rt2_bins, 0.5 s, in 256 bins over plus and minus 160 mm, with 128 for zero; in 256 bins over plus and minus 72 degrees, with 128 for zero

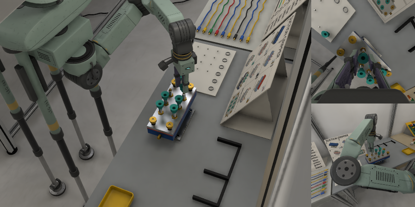R 590 120 1009, 0 0 -100, 79 -62 0, 27. Base. Camera 1073 -720 2029, -39 53 -75, 85 52 -8

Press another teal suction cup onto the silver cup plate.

0 128 128 120 128 128 128 215 128 128 128
